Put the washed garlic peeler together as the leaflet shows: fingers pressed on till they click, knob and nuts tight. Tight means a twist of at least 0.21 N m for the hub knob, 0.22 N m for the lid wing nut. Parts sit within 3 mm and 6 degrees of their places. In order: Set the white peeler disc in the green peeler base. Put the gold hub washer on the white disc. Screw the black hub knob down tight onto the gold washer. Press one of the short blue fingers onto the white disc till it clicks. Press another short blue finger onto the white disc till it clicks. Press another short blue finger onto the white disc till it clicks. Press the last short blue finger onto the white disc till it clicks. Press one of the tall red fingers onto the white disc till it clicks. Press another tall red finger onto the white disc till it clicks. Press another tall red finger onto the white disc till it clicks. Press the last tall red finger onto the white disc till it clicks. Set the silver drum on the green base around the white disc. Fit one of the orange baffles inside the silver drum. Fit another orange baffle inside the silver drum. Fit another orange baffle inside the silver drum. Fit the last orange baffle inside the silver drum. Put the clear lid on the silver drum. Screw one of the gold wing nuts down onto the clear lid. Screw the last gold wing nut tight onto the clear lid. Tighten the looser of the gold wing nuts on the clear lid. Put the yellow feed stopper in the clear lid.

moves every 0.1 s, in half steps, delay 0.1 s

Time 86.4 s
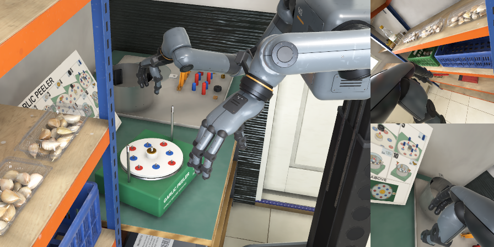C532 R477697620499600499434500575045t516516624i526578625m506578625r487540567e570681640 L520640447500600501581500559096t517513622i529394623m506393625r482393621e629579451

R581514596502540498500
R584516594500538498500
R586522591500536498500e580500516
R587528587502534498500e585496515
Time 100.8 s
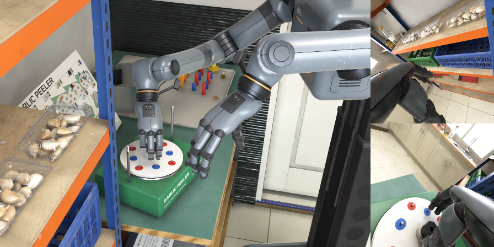C532 R484704538500600500512500401057t512504623i526578625m506578625r487540566e536663628 L520640448500600500581500559096t517513622i529394623m506393625r482393621e628579451

R503502466500486500500t506504501
R490502471500484498500t503508501 L499502494
R478502479500484500500t499513500
R472502490498484502500t496517500
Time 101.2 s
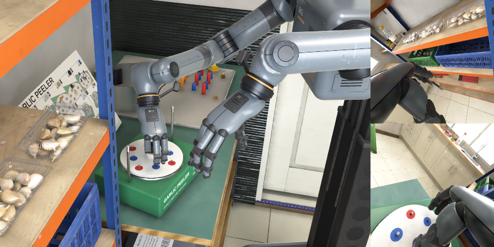C532 R486704533500600501523501403063t528499623i526578625m506578625r487540566e534662623 L521639447499600500581500559096t517513622i529394623m506393625r482393621e628579451

R465500500498482502500t490518500
R464502513500482502500t485517500
R469502522500482502500t480512500
R479504532500480500500t478501501 L488506499
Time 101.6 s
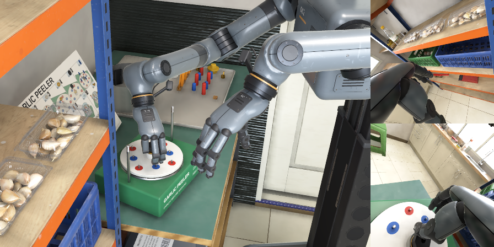C532 R482703533499600500534500406031t528531621i526578625m506578625r487540566e531658619 L522639447499600501581500559096t517513622i529394623m506393625r482393621e629579451

R495510540500480500500t484489502
R514510540500482500500t487482502 L494498509
R527510535500484498500t491476503 L498496510
R530510523502486498500t497470504 L500496508
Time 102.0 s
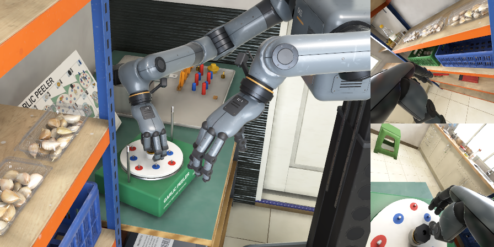C532 R485703537499600499547499412025t505537618i526578625m506578625r487540566e531658622 L520640446500600501581500559096t517513622i529394623m506393625r482393621e629579451

R524510511502488498500t504467505 L498498508
R514510501502488498500t507465504
R501512494502486498500t508466502 L497498505
R486514491502486498500t508469500
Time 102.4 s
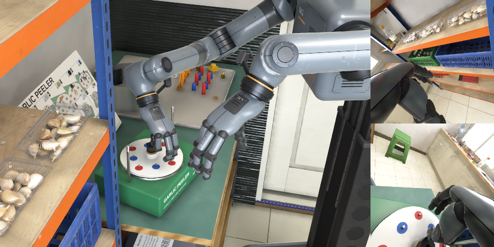C532 R490703535499600499556500417039t509523623i526578625m506578625r487540566e531658621 L521640447499600501581500559096t517513622i529394623m506393625r482393621e628579450

R475514492502486498500t506472499 L496500501
R467514503500486498500t503475498 L498502500
R460514516500486498500t499476498
R462514533500486500500t498477498
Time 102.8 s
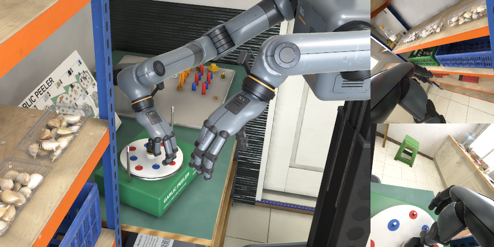C532 R486703531499600500566501425048t516514624i526578625m506578625r487540566e527652611 L521640446499600501581500559096t517513622i529394623m506393625r482393621e629579451

R474512545500486498500
R492504543498486498500t503491498
R507498532498488500500t501513501 L503496503
R511498517500492500500t500520502
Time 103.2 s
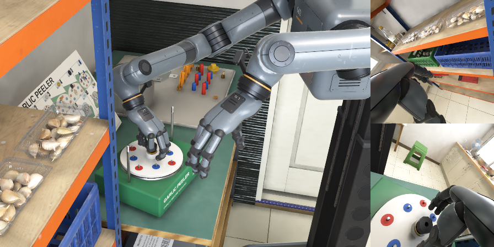C532 R483705540500600499574499432065t517497622i526578625m506578625r487540566e527652613 L520640448500600500581500559096t517513622i529394623m506393625r482393621e628579451

R503498503t500518502 L503500495
Rt500510500 L501502496
R498502498500500500500t500507500
Rt499508500
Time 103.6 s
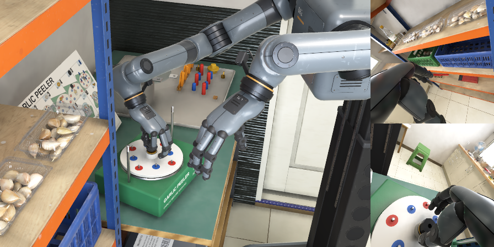C532 R484705540500600500575500433051t518510624i526578625m506578625r487540566e527651614 L520640447500600501581500559096t517513622i529394623m506393625r482393621e629579451

R500500502t499508500
R490498510t499508499 L500500500
R485498513t499507499
R488498510t499505499
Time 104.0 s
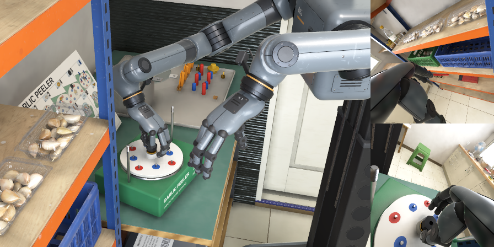C532 R482704542500600500575500434045t517517624i526578625m506578625r487540566e526651614 L521640447500600501581500559096t517513622i529394623m506393625r482393621e629579451

Rt499500500
Rt500497501
R502500502
R500500502t501497500 L500500500
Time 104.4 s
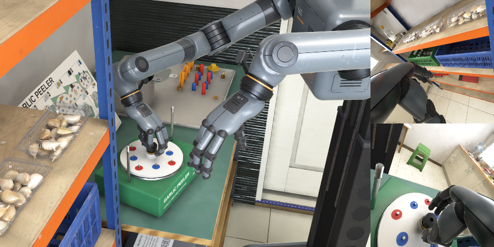C532 R481704543500600500575500434045t516516624i526578625m506578625r487540566e526650614 L521640447500600501581500559096t517513622i529394623m506393625r482393621e629579451

hold
Rt500506500i500495500m500495500
Rt500505500
Rt500505500i500495500m500494500
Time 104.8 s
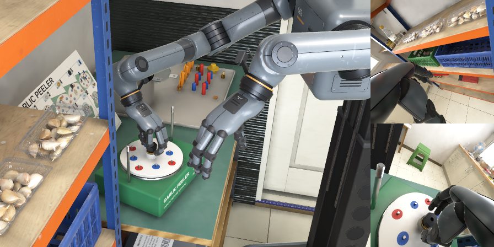C532 R481704543500600500575500434041t517518624i526575625m506576625r487540566e526650614 L520640447500600501581500559096t517513622i529394623m506393625r482393621e629579451

Rt500504500i500495500m500494500
Rt500504500i500495500m500494500
Rt500504500i500495500m500494500
Rt500504500i499495500m500494500
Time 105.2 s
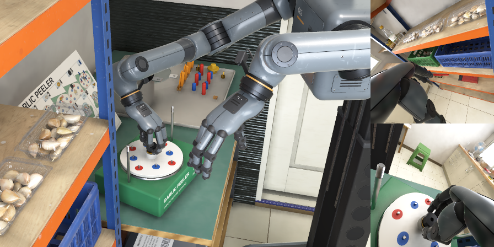C532 R481704543500600500575500433028t517524624i525568625m506567625r487540566e526650614 L520640447500600501581500559096t517513622i529394623m506393625r482393621e629579451

Rt500505500i499495500m500494500
Rt500503499i500498499m500497499
R500500500t501517495i499492497m500492496r500500498
Rt503530489i499486495m500486493r500500497 L500500500
Rt504536486i499483495m500483492r500500497
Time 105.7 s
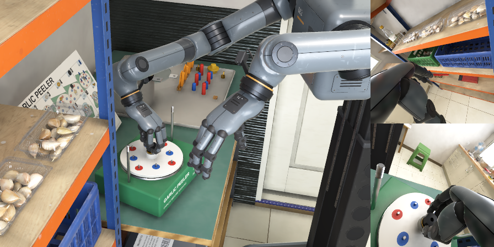C532 R481704543500600500575500433023t517526623i525565624m506565625r487540565e526650614 L520640447500600501581500559096t517513622i529394623m506393625r482393621e629579451

R500498500500516500500t504534486r500500497
R502500500500552500500t504534486i499483494m500482492r500500497
R502500502500582500500r500500497
R502500500500594500500r500500497
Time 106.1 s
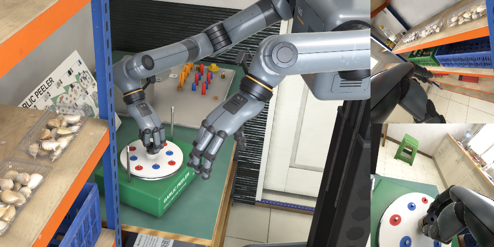C532 R481704543500600501547500412022t516527623i525565624m506565625r487540561e530657623 L520640447500600501581500559096t517513622i529394623m506393625r482393621e629579451

R500500500500596502500
R500500500500596502500r500501498
R500500500500596500500
R500500500500594500500
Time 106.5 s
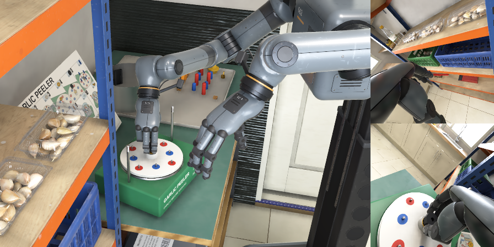C532 R481705543500600501476501403022t516527623i525565624m506565625r487541558e542668633 L520640447500600501581500559096t517513622i529394623m506393625r482393621e629579451

R500498498500594502500r500501499
R500498498500596502500
R500498500500596500500
R500498498502596500500e529524445
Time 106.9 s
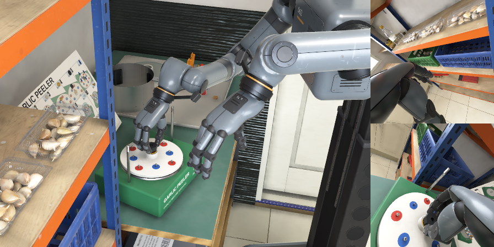C532 R481705543501600500423500436022t516527623i525565624m506565625r487542557e551675630 L520640447500600501581500559096t517513622i529394623m506393625r482393621e629579451

R500498498502580500500e506508456
R500498500502544502500
R500498500
hold
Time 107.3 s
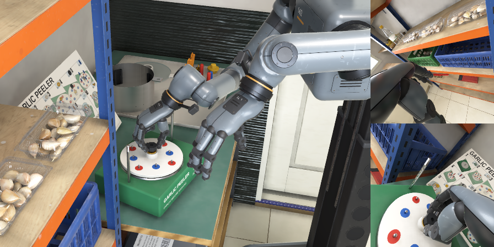C532 R481705543500600500403500477022t516527623i525565624m506565625r487542557e555678621 L520640447500600501581500559096t517513622i529394623m506393625r482393621e629579451

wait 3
R500496500
hold
hold
Rt503522493i499490497m500488495
Rt500504499i500498499m500498499
Rt500499500i500501500m500501500
Rt500499500i500501500m500501500
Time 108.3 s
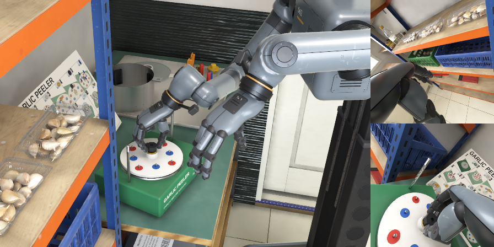C532 R481705543500600500403500477024t516525623i525566624m506566625r487542557e554678621 L520640447500600501581500559096t517513622i529394623m506393625r482393621e629579451

Rt500499500i500502500m500502500
Rt500499500i500502500m500502500
R500500502t501494499i501507500m500507499r500499503
Rt501491500i501510501m500510500r500499505
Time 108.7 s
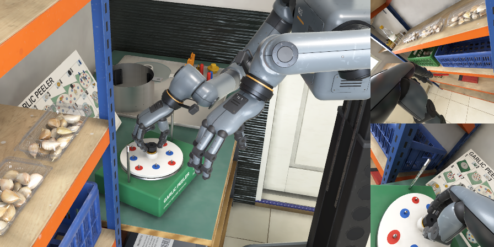C532 R481704543500600500403500477031t516522623i526569624m506570625r487542558e554678621 L520640447500600501581500559096t517513622i529394623m506393625r482393621e629579451

Rt501494500i501508500m500508500r500499505
Rr500499505
Rm500501500r500499504
Rr500500503
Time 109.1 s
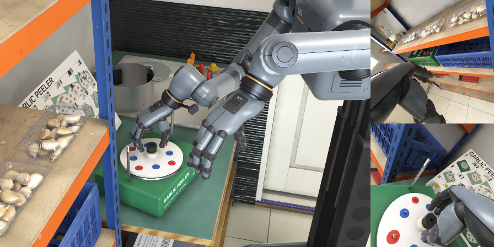C532 R481704543500600500403500477045t517516623i526577624m506578625r487540564e554678621 L520640447500600501581500559096t517513622i529394623m506393625r482393621e629579451

Rr500500502
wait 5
R502502500
hold
R500500500
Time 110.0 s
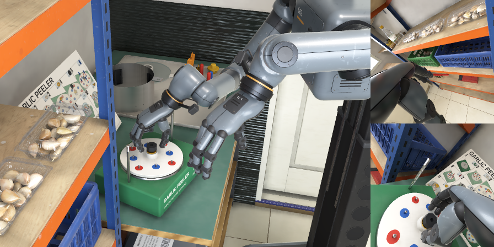C532 R481705543500600501403500477045t517516623i526577624m506578625r487540567e554678621 L520640447500600501581500559096t517513622i529394623m506393625r482393621e629579451

hold
R500500500500498500500
R500500500500464498500
R502500500500422498500
R502500502500400500500
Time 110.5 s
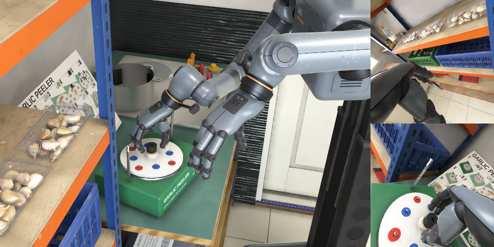C532 R481705543501600501409501459045t517516623i526577624m506578625r487540567e552676627 L520640447500600501581500559096t517513622i529394623m506393625r482393621e629579451

R499498504498394500500
R499498504498394500500
R500498502498394500500
R498498500498396498500
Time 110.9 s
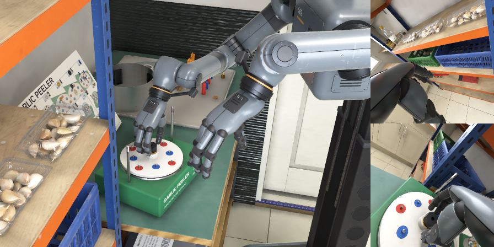C532 R481705543500600501456501410045t517516623i526577624m506578625r487540567e544668636 L520640447500600500581500559096t517513622i529394623m506393625r482393621e629579451

R498498500498396498500
R500498502498394498500
R500496500498396498500
R500496500498430500500
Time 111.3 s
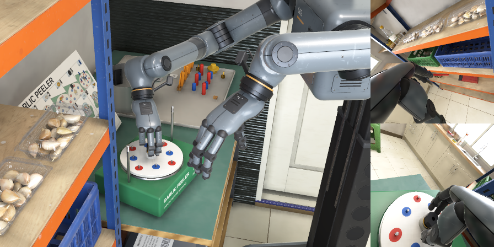C532 R481705544500600501534501406045t517516623i526577624m506578625r487540567e530655630 L520640447500600500581500559096t517513622i529394623m506393625r482393621e629579451

R500496498500472500500
hold
hold
hold
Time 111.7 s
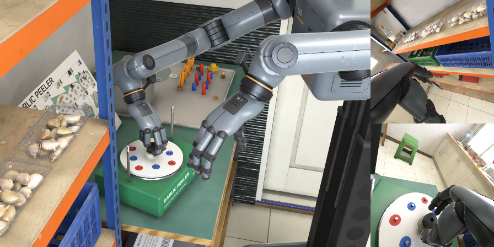C532 R481704543500600500561500421045t517516623i526577624m506578625r487540567e526651622 L520640447500600501581500559096t517513622i529394623m506393625r482393621e629579451

hold
hold
R500502500
hold
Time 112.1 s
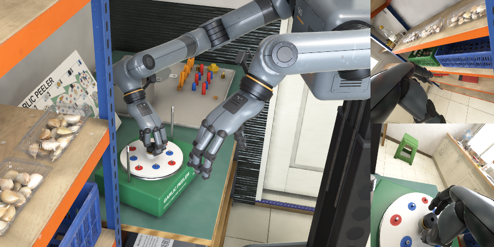C532 R481704543500600500561500421045t517516623i526577624m506578625r487540567e526651622 L520640447500600501581500559096t517513622i529394623m506393625r482393621e629579451

hold
hold
hold
Rt500504500i500496500m500495499
Rt500505500
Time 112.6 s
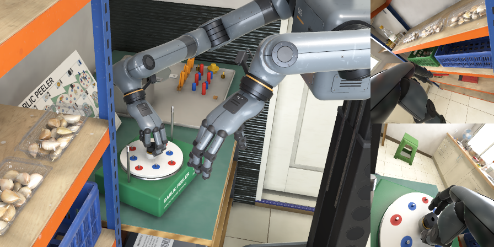C532 R481705543500600500561500421045t517516623i526577624m506578625r487540567e526651622 L520640447500600501581500559096t517513622i529394623m506393625r482393621e629579451

Rt500505500i500496500m500495500
Rt500504500i500496500m500496500
Rt500503500i500496500m500496500
Rt500503500i500496500m500495500
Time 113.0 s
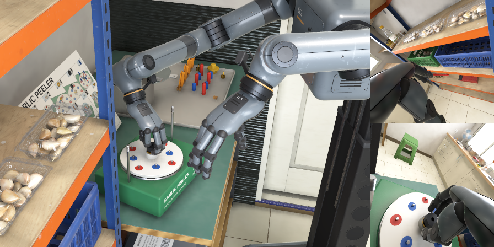C532 R481705543500600500561500421034t517521623i526572624m506572624r487540567e526651622 L520640447500600501581500559096t517513622i529394623m506393625r482393621e629579451

Rt500503500i500496500m500496500
Rt500504500i500496500m500496500
Rt500504500i500496500m500501500
Rt500502500i500499500m500499500
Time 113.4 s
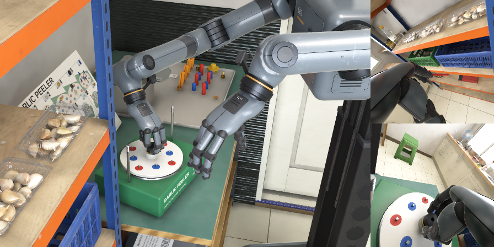C532 R481705543500600500561500421026t517525624i525568625m506567625r487540567e526651622 L520640447500600501581500559096t517513622i529394623m506393625r482393621e629579451

Rt501515496i499493498m500492497r500500498
Rt502525492i499488496m500487495r500500497
R500500500500516500500r500500497
R500500500500558500500t503524492i499487496m500487495r500500497
R500500500500594500500r500500497
R500500500500606500500t504526491i499486496m500487495r500500497e555552567
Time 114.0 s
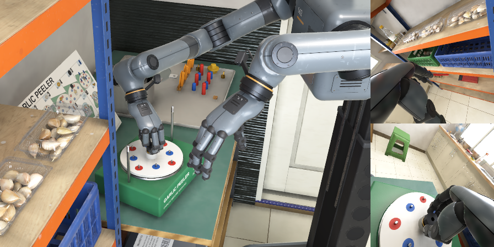C532 R481705543500600501544501410022t516527623i525567624m506565624r487540563e528654627 L520640447500600501581500559096t517513622i529394623m506393625r482393621e629579451

R500500500500606502500t504529489i499484495m500485494r500500497
R500500500500606502500t505532487i499482494m500484493
R500500500498608502500t505533487m500483493r500501498e562558495
R498500498498608502500r500501498
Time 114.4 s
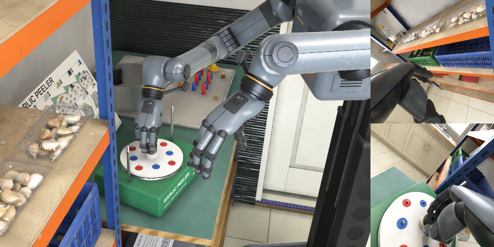C532 R481705543501600501457501410022t516528623i525567624m506565624r487540559e543668637 L520640447500600501581500559096t517513622i529394623m506393625r482393621e629579451

R498498498500608502500
R498498500502608500500
R498500500502606500500t505533486r500501499e516522428
R498500500502606500500e476490441
